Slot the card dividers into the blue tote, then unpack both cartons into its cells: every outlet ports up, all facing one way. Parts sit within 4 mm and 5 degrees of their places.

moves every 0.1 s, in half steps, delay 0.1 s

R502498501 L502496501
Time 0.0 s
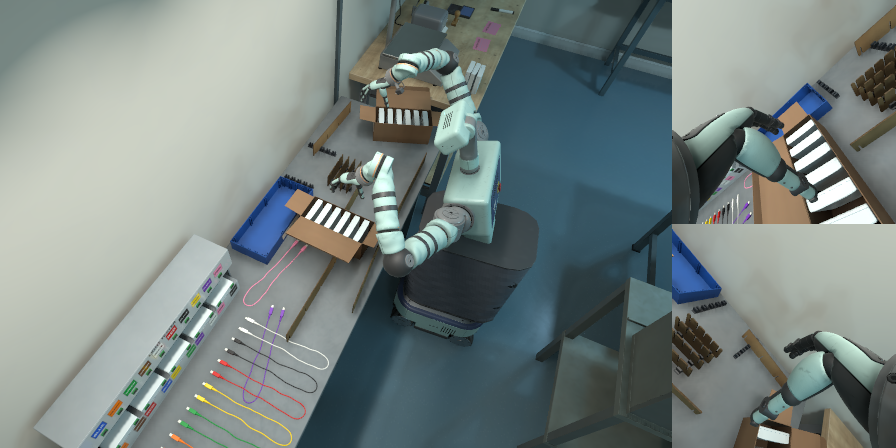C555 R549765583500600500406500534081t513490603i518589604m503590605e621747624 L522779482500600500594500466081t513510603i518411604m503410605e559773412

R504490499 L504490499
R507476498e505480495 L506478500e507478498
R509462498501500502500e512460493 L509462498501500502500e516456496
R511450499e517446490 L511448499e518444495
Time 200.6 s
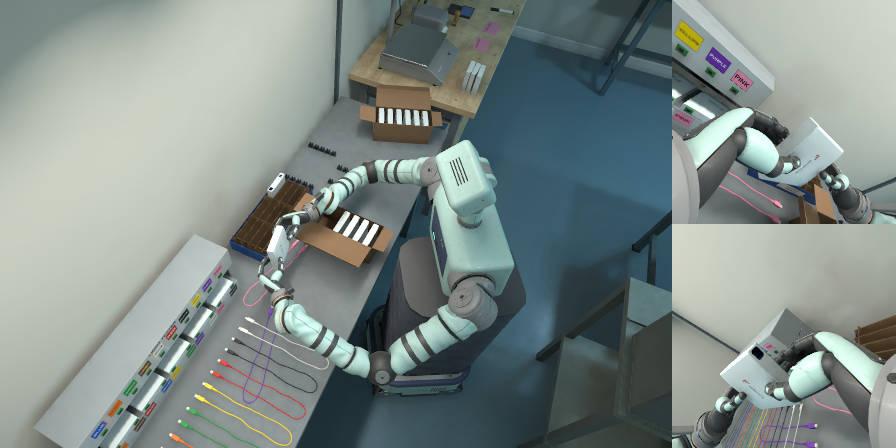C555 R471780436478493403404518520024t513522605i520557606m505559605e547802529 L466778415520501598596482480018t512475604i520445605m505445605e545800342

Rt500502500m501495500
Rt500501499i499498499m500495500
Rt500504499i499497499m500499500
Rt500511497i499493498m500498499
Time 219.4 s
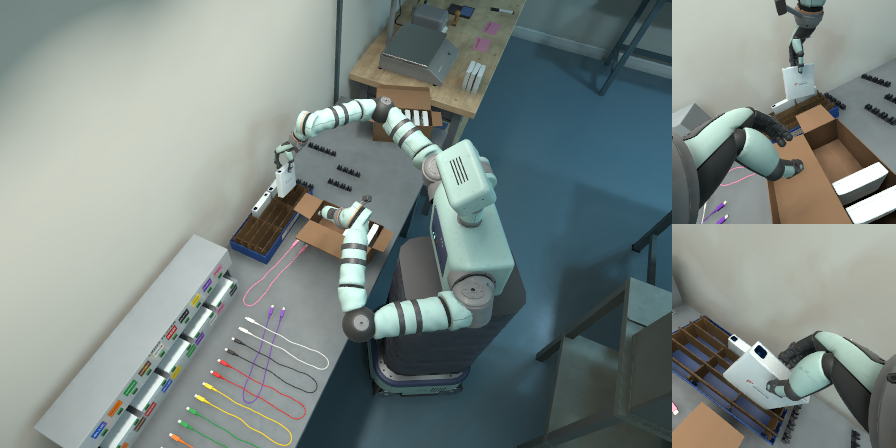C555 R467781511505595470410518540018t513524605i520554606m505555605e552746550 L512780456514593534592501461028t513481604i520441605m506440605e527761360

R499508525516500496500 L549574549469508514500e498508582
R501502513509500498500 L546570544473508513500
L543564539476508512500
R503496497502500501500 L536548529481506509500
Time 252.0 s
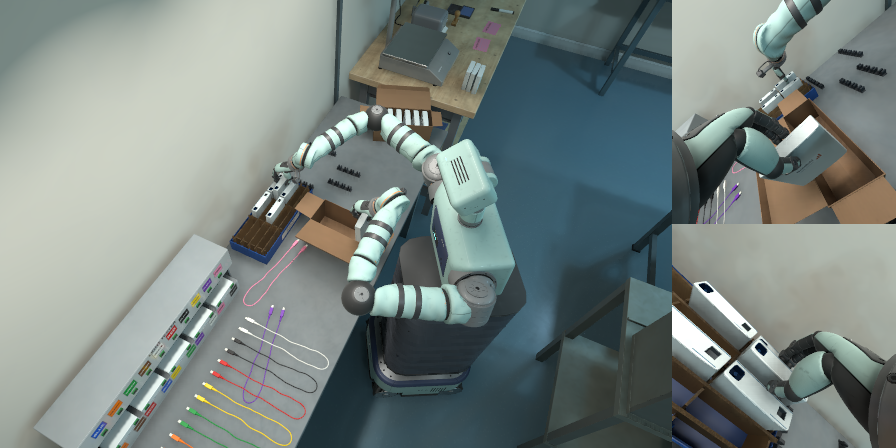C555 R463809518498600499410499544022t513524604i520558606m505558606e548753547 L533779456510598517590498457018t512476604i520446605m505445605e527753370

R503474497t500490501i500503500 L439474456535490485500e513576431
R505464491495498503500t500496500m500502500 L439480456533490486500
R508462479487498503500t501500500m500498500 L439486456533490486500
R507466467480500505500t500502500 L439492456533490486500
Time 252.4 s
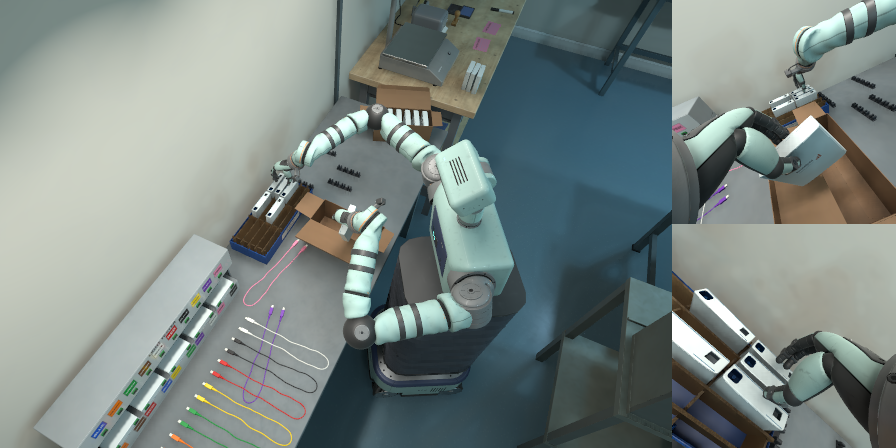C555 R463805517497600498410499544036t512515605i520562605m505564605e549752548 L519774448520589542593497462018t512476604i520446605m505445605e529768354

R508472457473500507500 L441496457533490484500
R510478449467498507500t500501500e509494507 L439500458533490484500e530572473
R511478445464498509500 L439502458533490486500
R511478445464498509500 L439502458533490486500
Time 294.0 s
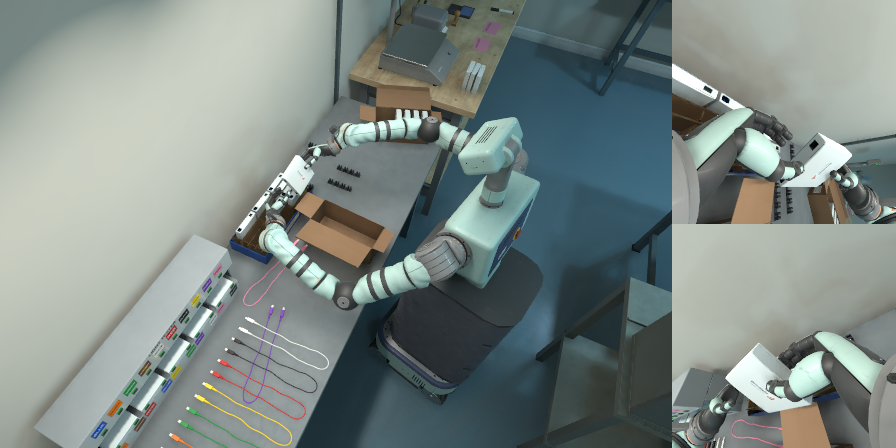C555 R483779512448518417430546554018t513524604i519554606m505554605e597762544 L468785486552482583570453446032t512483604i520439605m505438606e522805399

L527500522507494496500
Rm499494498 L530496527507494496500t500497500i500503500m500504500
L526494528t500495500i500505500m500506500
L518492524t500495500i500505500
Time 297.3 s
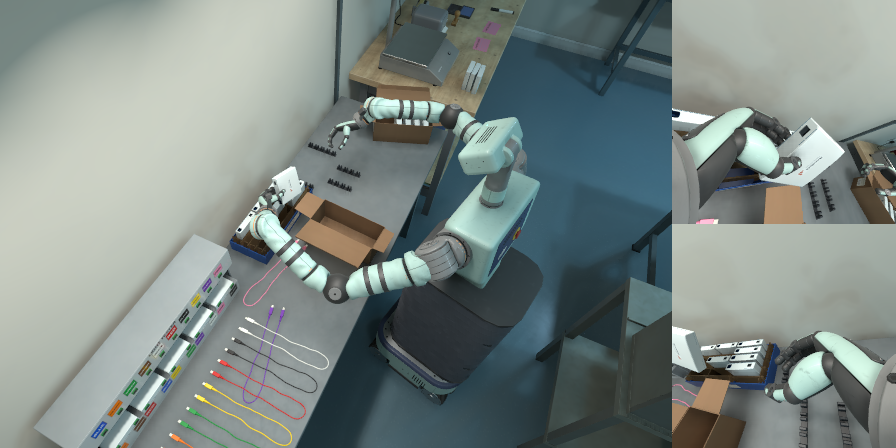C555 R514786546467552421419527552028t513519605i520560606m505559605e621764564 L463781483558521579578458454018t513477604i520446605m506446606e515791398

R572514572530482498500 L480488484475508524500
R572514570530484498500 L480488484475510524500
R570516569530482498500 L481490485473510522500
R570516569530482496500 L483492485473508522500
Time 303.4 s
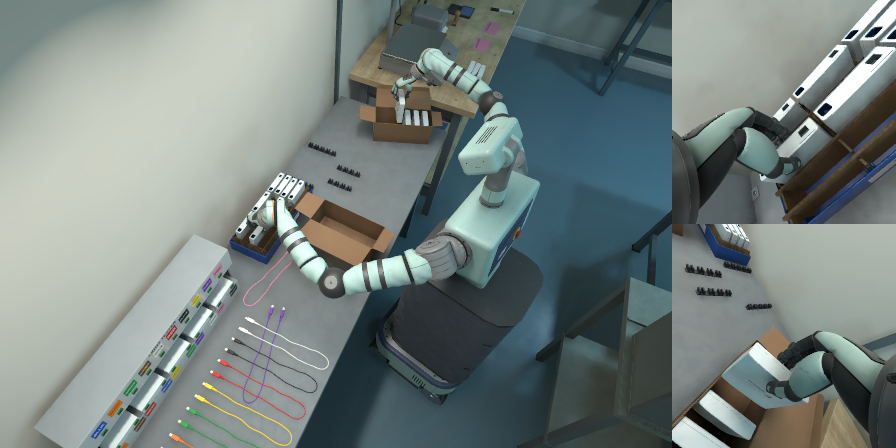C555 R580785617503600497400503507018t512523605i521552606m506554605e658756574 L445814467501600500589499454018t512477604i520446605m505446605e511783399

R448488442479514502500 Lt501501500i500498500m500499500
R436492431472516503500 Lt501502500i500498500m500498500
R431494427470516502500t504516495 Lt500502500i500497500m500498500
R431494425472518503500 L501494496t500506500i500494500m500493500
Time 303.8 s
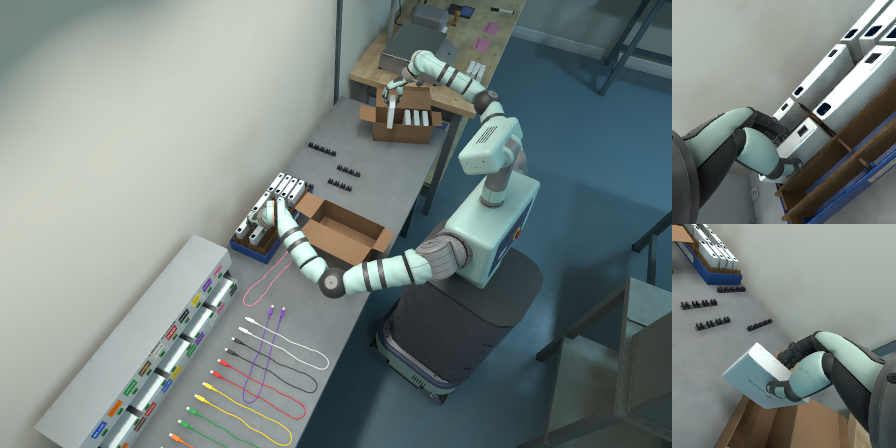C555 R567783604501598479402505517018t512523605i521552606m506554605e652755574 L446814467501600500589499454022t512479604i520444605m505444605e511783399

R433494426472518505500 L503482497t500505500m500494500
R435494426470518504500 L504468499502500501500t500503500
R435494426470516504500 L506464502505500495500
R433496426472516505500 L508464502509498490500
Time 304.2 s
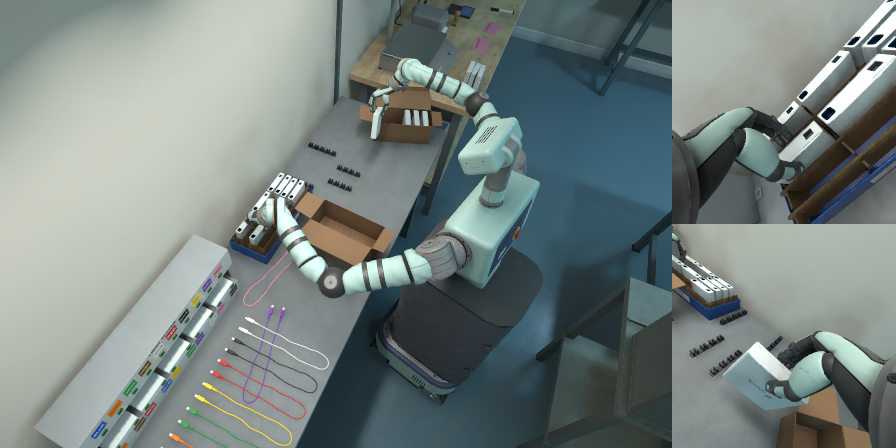C555 R552782587495591459405508529018t513523605i521553606m506554605e645756573 L446810467501600501589499454032t512484604i520439605m505438605e511782398

R433496426472518503500e457502490 L509470505516496486500
R435494426472518503500e458502488 L511478507522494481500
R435496426470518504500e458508486 L514482508523494475500
R433496426470518504500 L516482509526494474500
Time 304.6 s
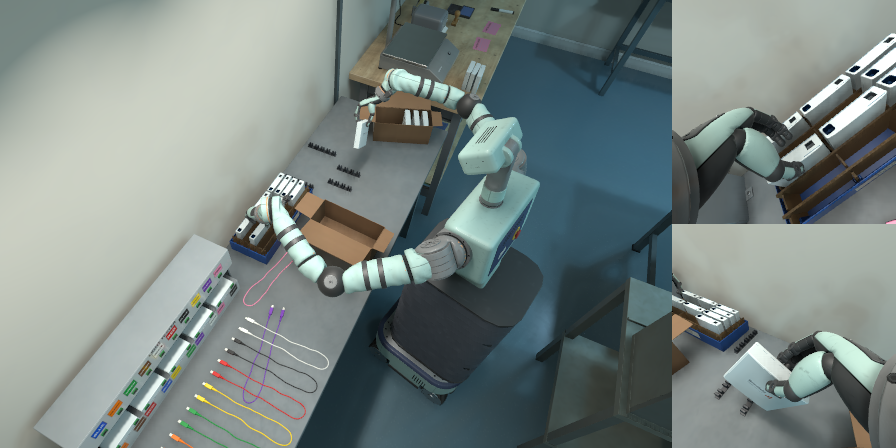C555 R537782570487580441409514539018t513523605i521553606m506554605e636757571 L448805469514598515590494456033t512484604i520439605m505438605e511780398

R435496426472518505500 L516482509528494474500
R435496426472518505500 L516482509526494474500
R435496426470518504500t502516495i498489496m499494498 L516480511526494474500
R435496426470518502500 L516480511528494474500
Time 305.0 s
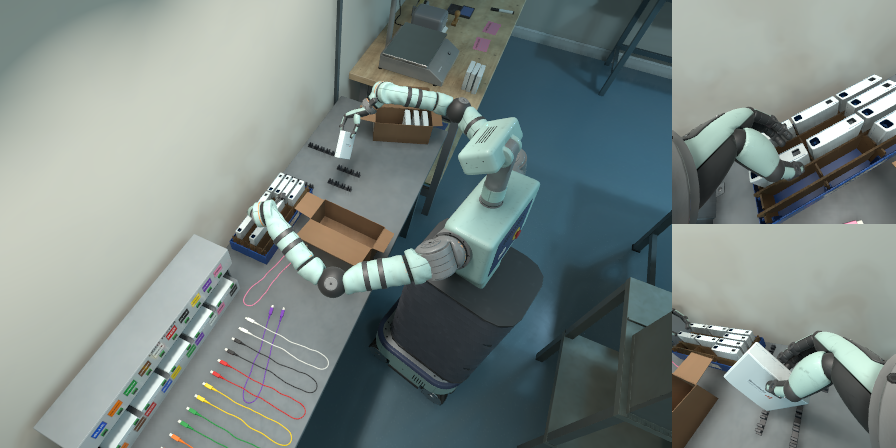C555 R523781555478567429414521546018t513523605i521553606m506554605e627759567 L451802471529590532590486458033t512484604i520439605m505438605e511780398

R436496424472518503500 L518482511528494474500
R436496424472518505500 L518482509526494474500
R438496425472518505500 L518482509526492474500
R437496427472518505500 L518484511526492474500
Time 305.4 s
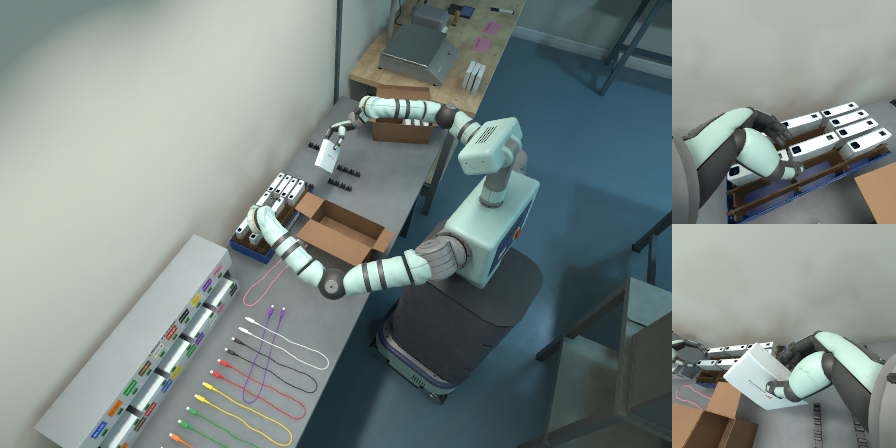C555 R506780536465547419421532552018t513523605i521552606m505553605e616761561 L455798475545572553588476459033t512484604i520439605m505438605e511782397

R436496424472518505500e442504453 L520484512528494474500
R437498427472518503500e444502449 L520484512528494474500
R444496433474516503500e448504448 L518482511526494474500
R452498441476514504500 L518484511526494474500
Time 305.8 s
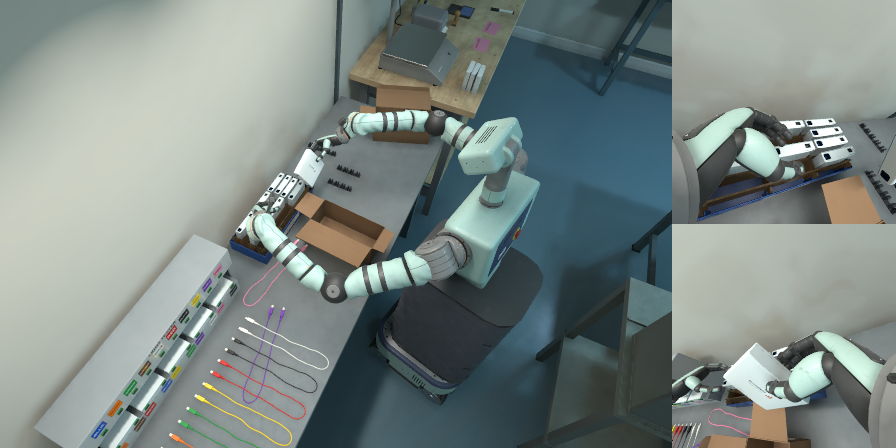C555 R493780522455531416426540554018t513523605i521552606m505553605e604762552 L458795478553553567585468458033t512484604i520439605m505438605e513786396

R466496459482512503500 L521484514526494474500
R480498476491508502500 L521484514528494474500
R495496488496504501500 L522482512528494474500
R503494497 L522484512526494474500
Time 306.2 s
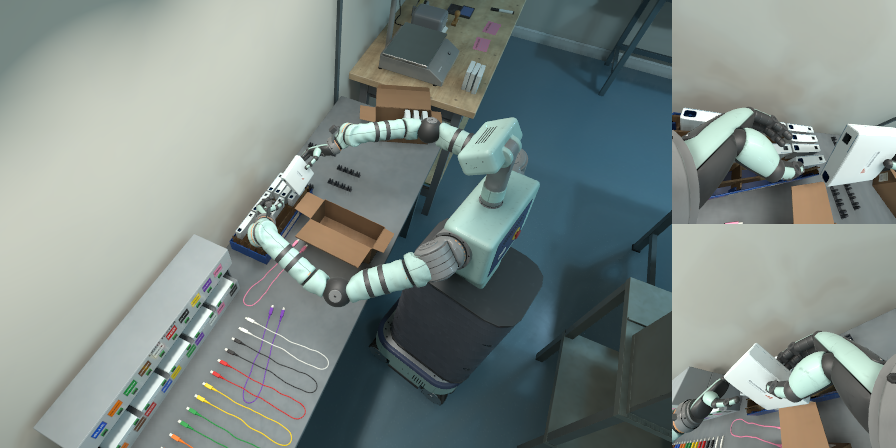C555 R483780511448519417430547554018t513523605i521552606m505553605e597763544 L462790481558523578579460454033t512484604i520439605m505438605e515791396

L521484514526494474500
L521484514526494474500
L518486511525494476500e517536513
L516488511522494479500
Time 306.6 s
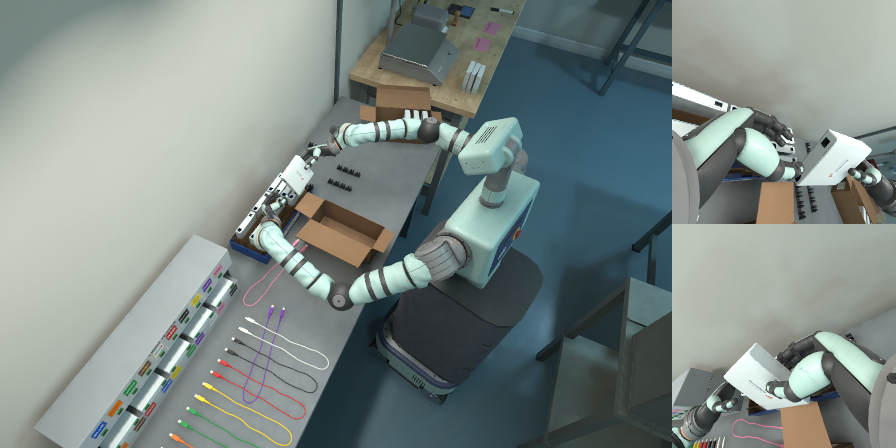C555 R483779511448518417430547554018t513523605i521552606m505553605e597763543 L466787484556496583573455449033t512484604i520439605m505438605e518798396

L514488508516496486500
R504496499 L511492505509498490500
L508494502505500495500
hold
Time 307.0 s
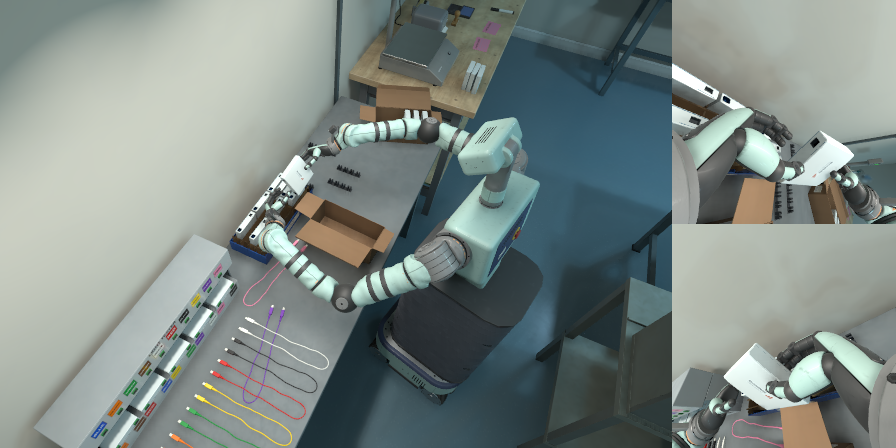C555 R483779511448518417430547554018t513523605i521552606m505553605e597763543 L467785486552482583570453446033t512484604i520439605m505438605e521803397

L504496501
hold
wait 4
R508496502 L504496501
hold
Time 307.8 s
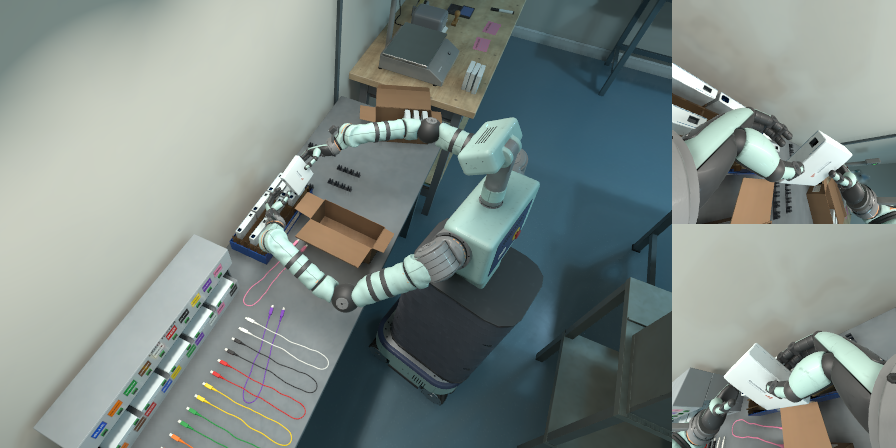C555 R483779511448518417430547554018t513523605i521552606m505553605e597763543 L468785486553481583570453445033t512484604i520439605m505438605e521804397

hold
hold
L510498509504498501500
Rt504516495i497489496m500495498 L518500517508496500500
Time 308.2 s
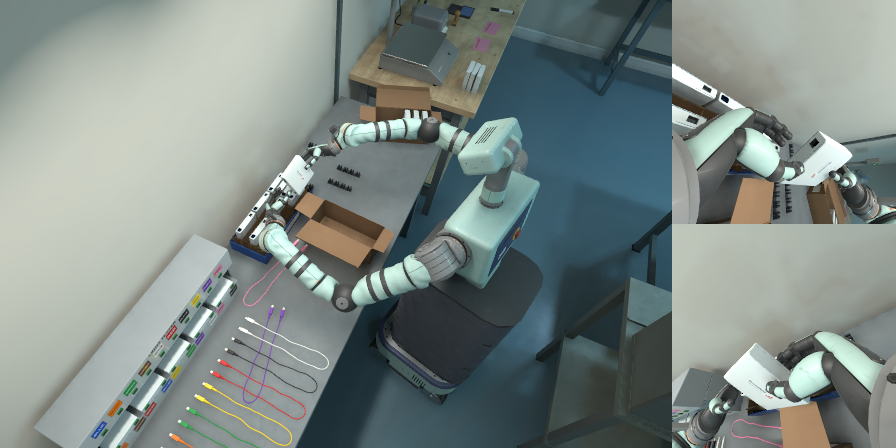C555 R484780512448518417430547554018t513523605i521552606m505553605e597763544 L468785486552481583570454445033t512484604i520439605m505438605e521804397

L523498523509496498500
L526496528508496500500t501497500i500503500m500503500
L524494527t501494500i500505500m500505500
L519490522m500505500
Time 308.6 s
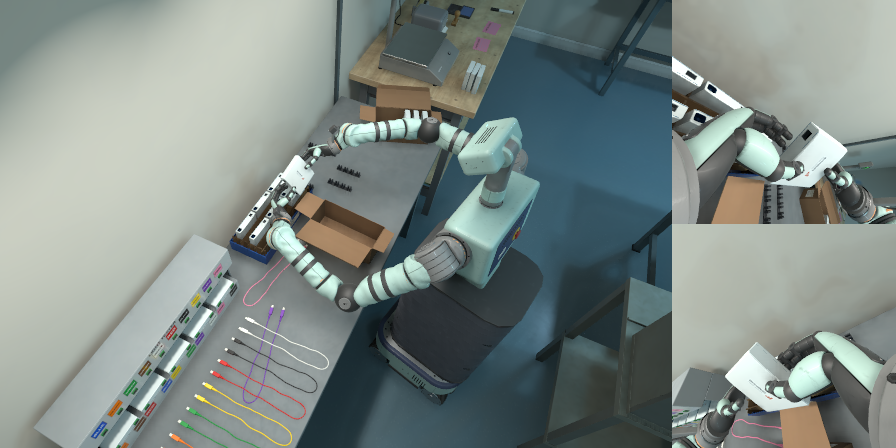C555 R484780512448518417430547554018t514522605i520552606m506553605e597763544 L472785492550476583571457445030t512482604i520440605m505439605e524808399

L511492513t500495500i500505500m500505500
L505496504t500496500i500505500m500505500
Lt500496500i500505500m500505500
Lt500501500i499500500m500506500
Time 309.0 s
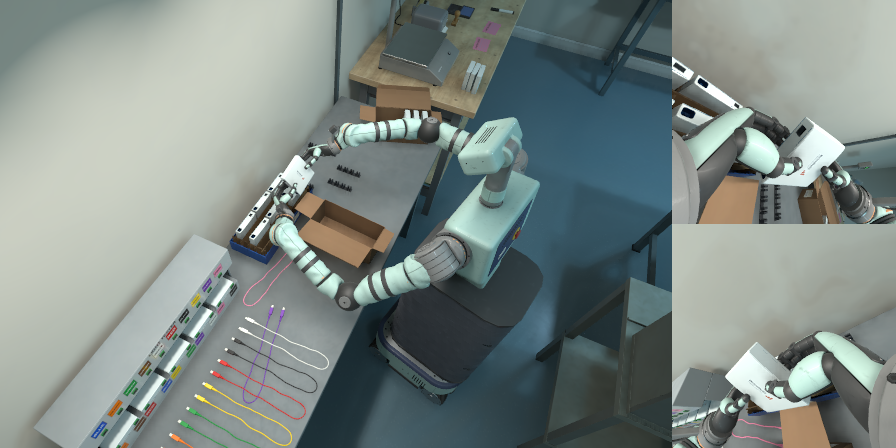C555 R484780512448518417430547554018t514522605i520552606m506553605e597763544 L473785494550476583571457445021t513478605i520444606m505445606e524808400

Rt502516496m499496499 Lt500495499i499503499m500502499
Lt501488496i499505498m500504497
Rt501512497i499491497m500497499 Lt501483495i499507498m500505497
Rt501504499i500497499m500499499 Lm500506497
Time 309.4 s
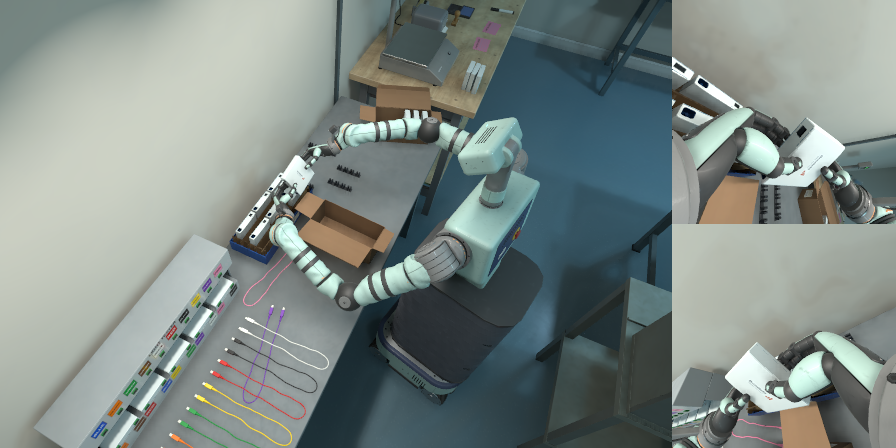C555 R484780512448518417430547554018t513522605i520552606m505553605e597763544 L473784494550476583571457445018t513477604i520446605m505446605e524808400

Rt501500500i500501500m501500500 Li499508498m500507497
Rt501499500i500502500m500501500
Rt501498500m500502500
Rt501498500i500502500m500503500
Rt500495500i500506500m500505500
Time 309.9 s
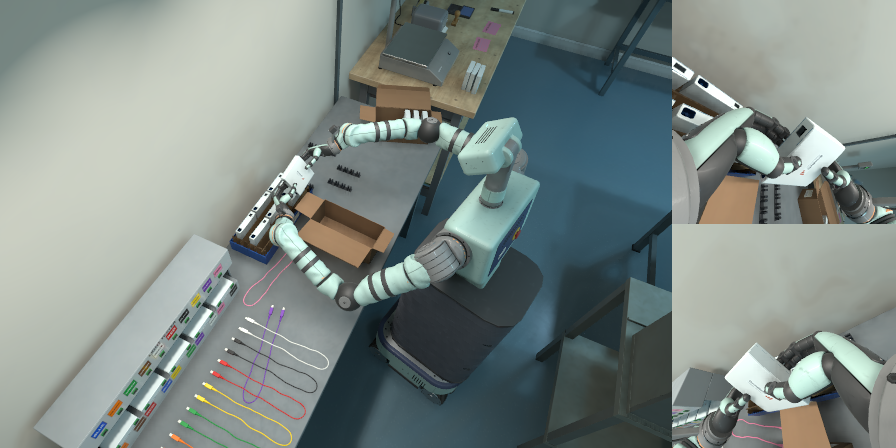C555 R484779512448518417430547554022t513520605i520554606m506555605e597763544 L473784494550476583571457445018t513476604i520446605m505446605e524808400

Rt499497500i500506500
Rt499499500m500504501
hold
R506496502m500501500 L502496499
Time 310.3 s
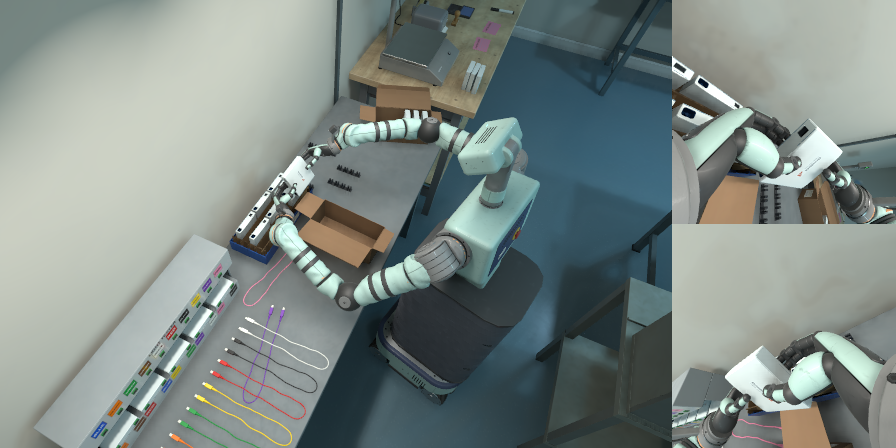C555 R484779512448518417430547554030t513517605i520560606m506560605e597763544 L473785494550476583571457445018t513476604i520446605m505446605e524808400

R514494510 L498498491
R523492523502500501500t500502500i500499500m500499500 L492500483
R536492541506496500500 L490496483495502505500
R551496556513492499500 L489492489489504509500
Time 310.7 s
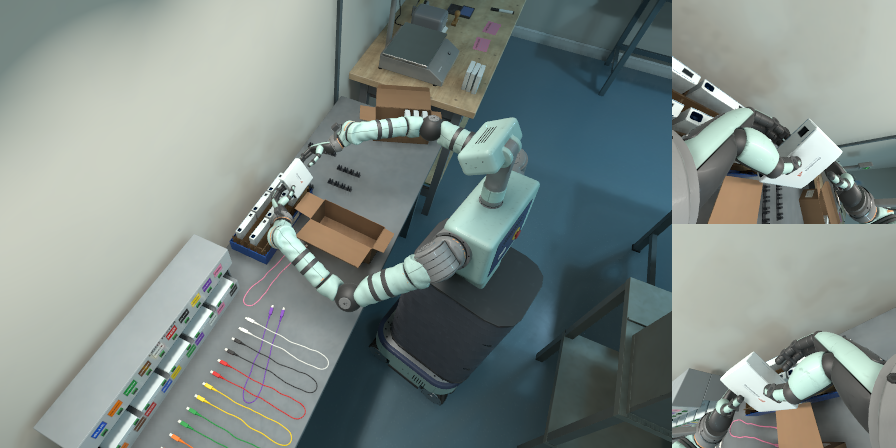C555 R486779515448519417430546554029t513518605i520560606m506560605e599763546 L472785491550477583571457445018t513476604i520446605m505446605e524808400

R567504566519488499500 L488486497484504514500
R576510571525484499500 L487482501478506519500
R580512572530482498500e556502545 L487478501475506522500
R578514571530482498500 L487478501473506524500
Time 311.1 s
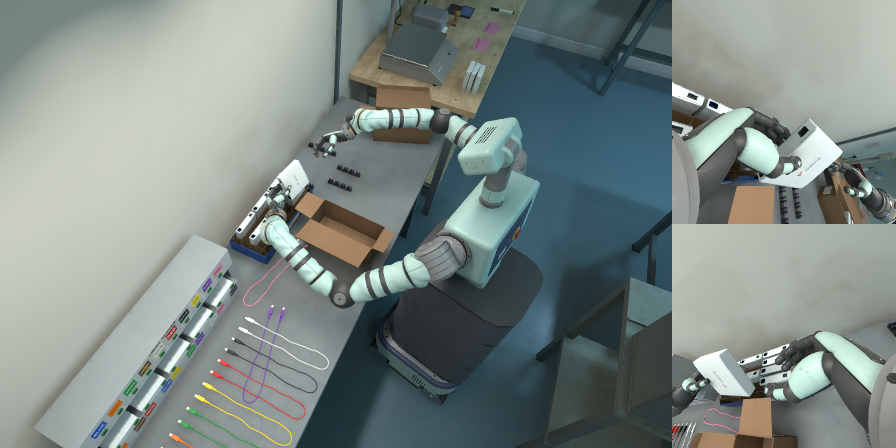C555 R500781530456533417425538555028t513519605i520560606m506559606e610764557 L468783491555494583574458448018t513476604i520446605m505446605e520801399

R578514569530482498500 L485478502473506524500
R578514571532482496500 L485480502473506524500
R578514571532480496500 L487482503473506524500
R578516571530480498500 L487484503473506524500
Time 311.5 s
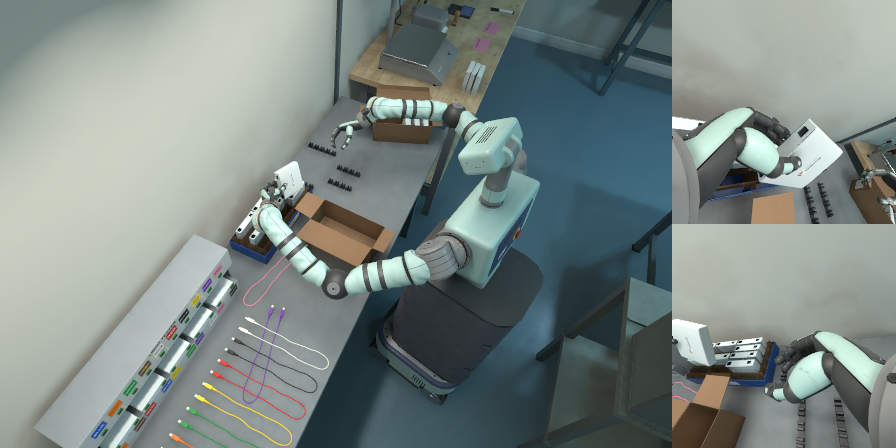C555 R517786546467553422419527552028t513519605i520560606m506559606e623764566 L465781491558521579579461452018t513476604i520446605m505446605e514790401

R578516569530482498500 L487486503475508524500
R578514569530482498500 L487488503475508524500
R578514569530482496500 L486490505473506524500
R578514569530482496500e546492513 L486492505473506524500
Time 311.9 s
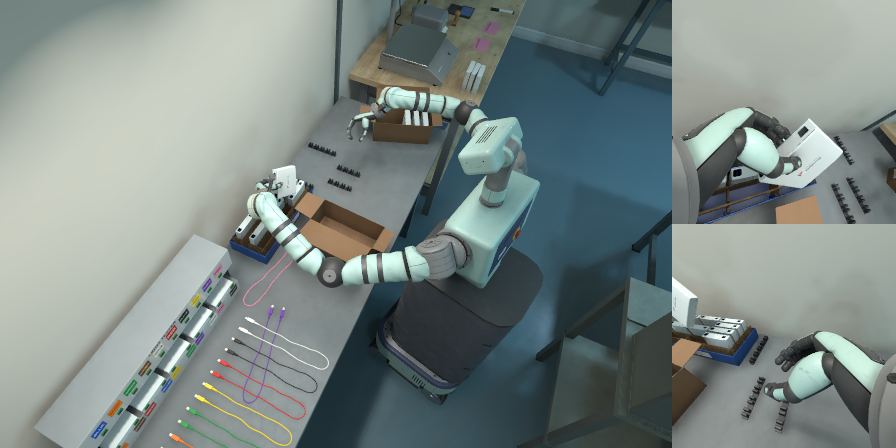C555 R532790560477568430413518547028t513519605i520560606m506559606e636765571 L461780491557543570582466454018t513476604i520446605m505446605e510780406

R576514569530482498500 L487492503473506524500
R576514569530482498500 L487492503475506524500
R576514569530484496500 L489492503474506526500
R577516567530484496500 L489494503472506526500
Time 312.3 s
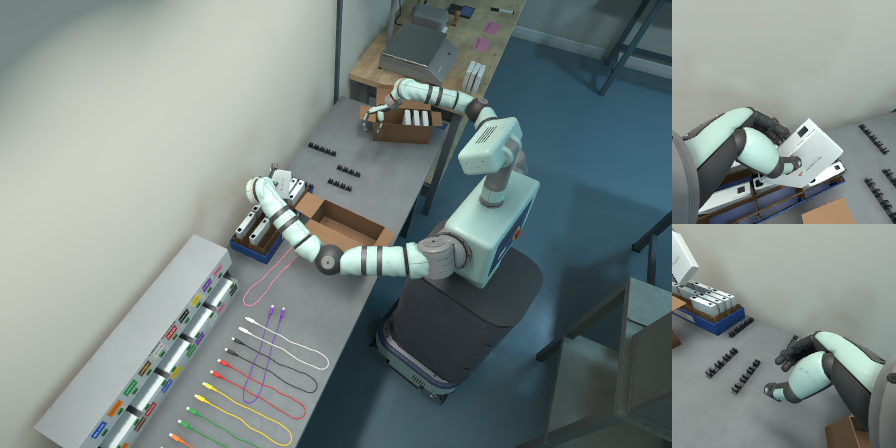C555 R550794579487584448407509537028t513519605i520560606m506559606e648764573 L457780492549568554586472457018t513476604i520446605m505446605e508772412

R577516567530482498500 L489498503473506524500
R577516567530482498500 L488500505475508524500
R577516567530482498500 L486502505475508524500
R575516566530484498500 L489504503473506524500t503485496
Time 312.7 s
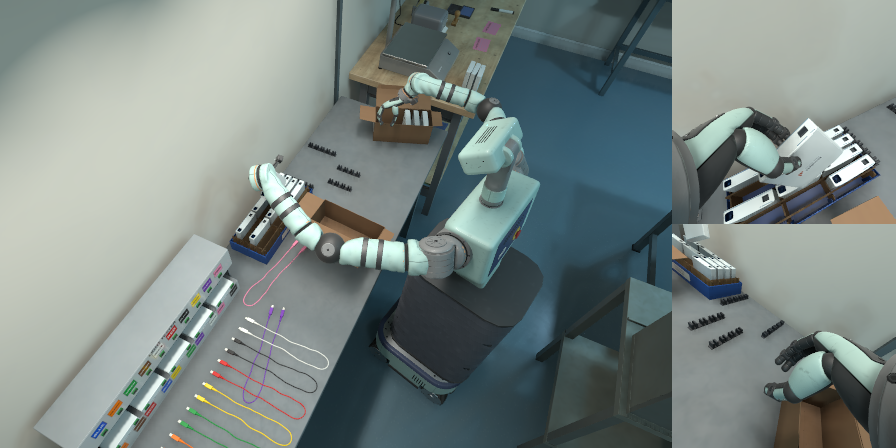C555 R565798593493593464404504527028t513519605i520560606m506559606e658764574 L454780492539584538588479457018t513476604i520446605m505446605e508766418

R575516566530484496500 L489504503473506524500
R576516564530482496500 L489504503475506524500
R571514559528484497500e528498497 L491506502478506521500
R561512550525488499500 L491506502480504519500
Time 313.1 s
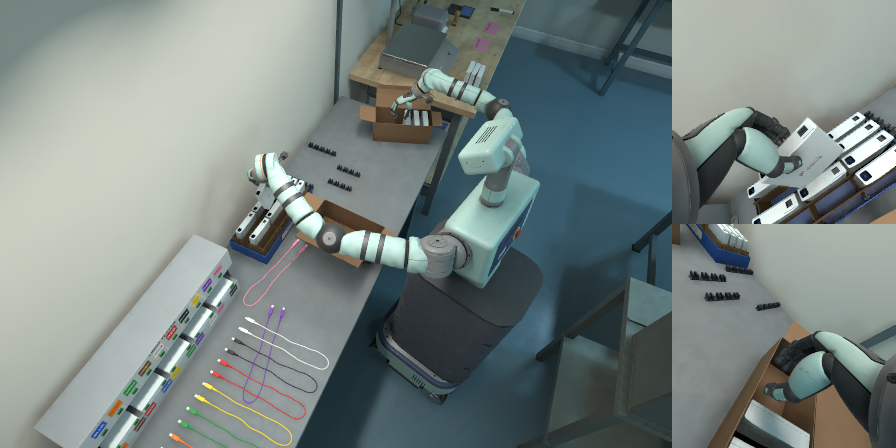C555 R583803610499599488401500513028t513519605i520560606m506559606e667765574 L450783493523596516589486456018t514476604i520446605m505446605e509762424

R544508537519490499500 L494504500484504514500
R527504522511494499500 L498500499490502508500
R512500508
R504496501502500499500 L501498496499500502500
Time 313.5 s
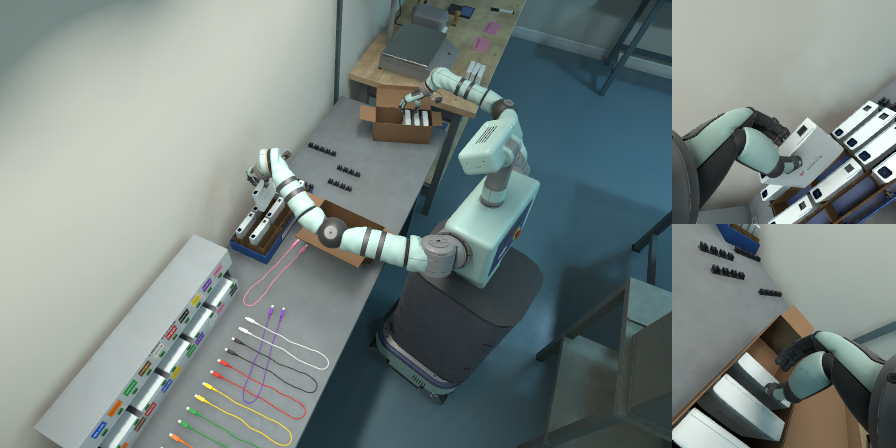C555 R592806619499600499400500507028t513519605i520560606m506559606e672764573 L448784493515599505589489456018t514476604i520446605m505446605e510760428

hold
R501496496
hold
Lt501485495m499506498
hold
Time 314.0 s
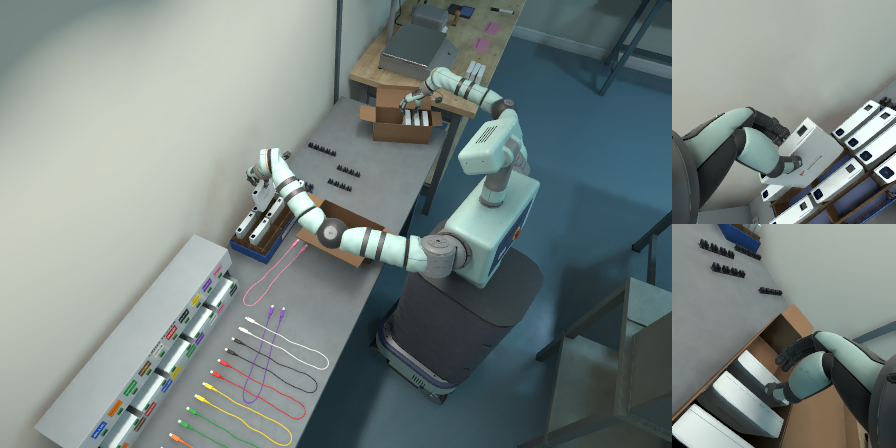C555 R592806619500600500400500507028t513519605i520560606m506559606e672764573 L448784493514599505589490456018t514476604i520446605m505446605e510761427

hold
R499496496 L502498494
R497496495
L502498494
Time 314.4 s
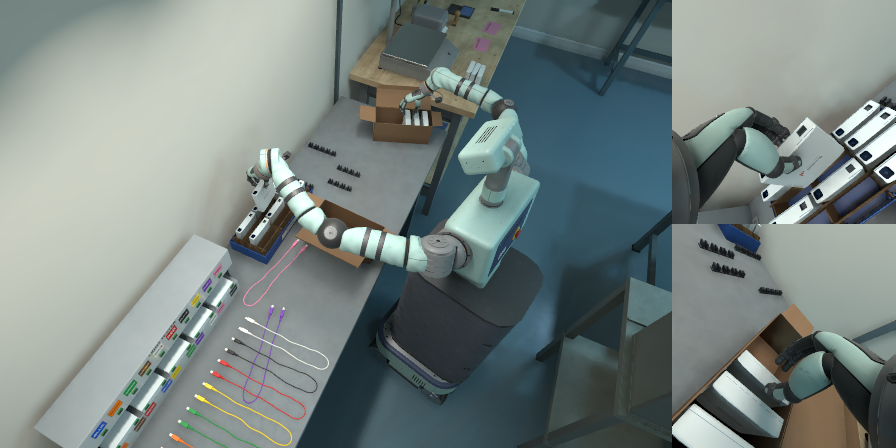C555 R592806619500600500400500507028t513519605i520560606m506559606e672764573 L448784493514599505589490456018t513476604i520446605m505446605e510761427

hold
hold
R501506496 L502502499502506501500
R501516496500498500500 L502508501504512501500
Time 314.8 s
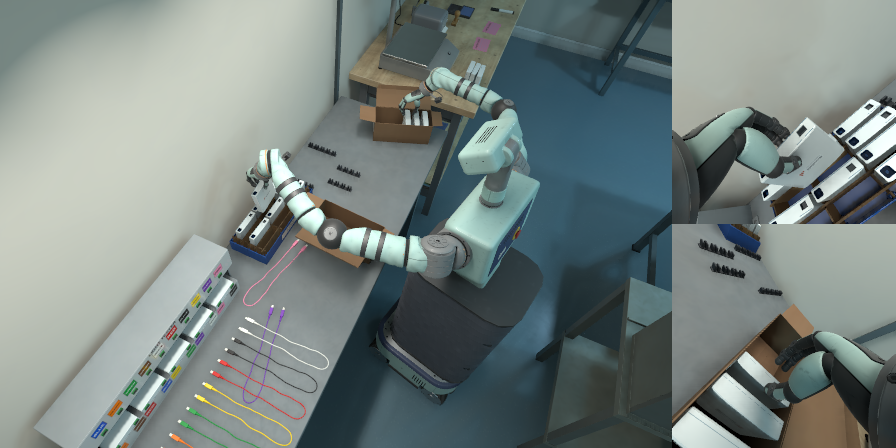C555 R592806618500600500400500507028t513519605i520560606m506559606e672764573 L448784493514599505589490456018t513476604i520446605m505446605e510761427

R501520496 L504518499t500486496
R499520496 L505524497
R499518496 L507528498
R499516498501500498500t499504500i500496500m500496500 L506530500
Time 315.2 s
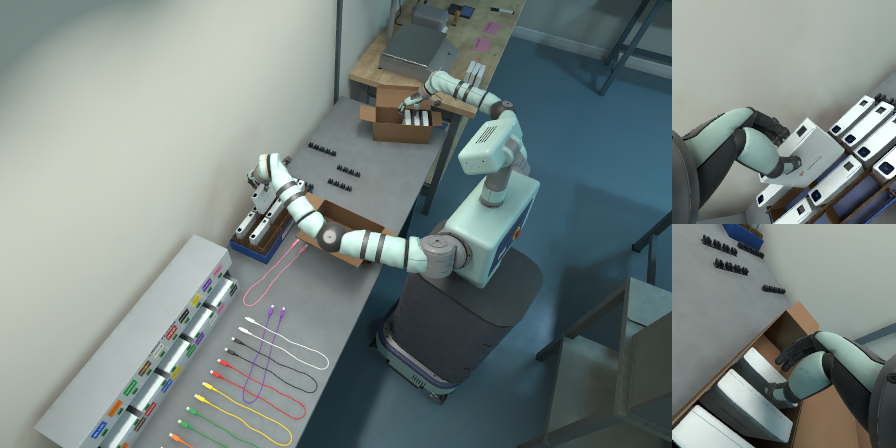C555 R591810618500600500400500506028t513519605i520560606m506559606e671767573 L448789493514599505587491451018t512476604i520446605m505446605e509764425

R499512498499500496500t499506500i500494500m500494500 L506526500
R497508497500500494500i500493500 L504520499
R499504498t500505500i500493500m500494500 L497518495
Rt501504499i500497499m500498499 L491516493502500501500
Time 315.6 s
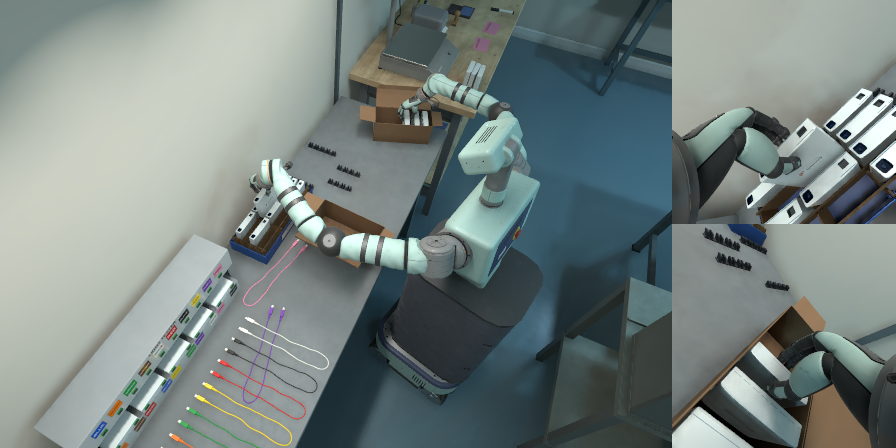C555 R591814618503600500400503506020t512522605i520555606m506555606e670768573 L449795494514599506587491451018t512476604i520446605m505446605e509768424

R501498498t501511497i499496498m500496498 L498510493503500505500
Rt502517494i499494497m499495497 L508508494504500509500
Rt502518494m499494497 L515510498499500512500
Rt502516495i499492498m499493497 L518510503492500514500
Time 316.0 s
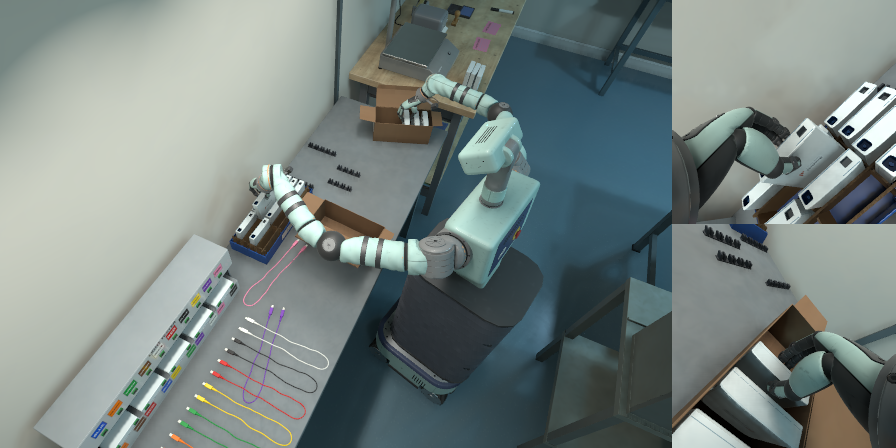C555 R591814618504600500400504506018t513524605i520554605m506554605e669768573 L448798493510599507587495451018t512476604i520446605m505446605e509771421

L513504504
hold
L502496499500500500500
hold
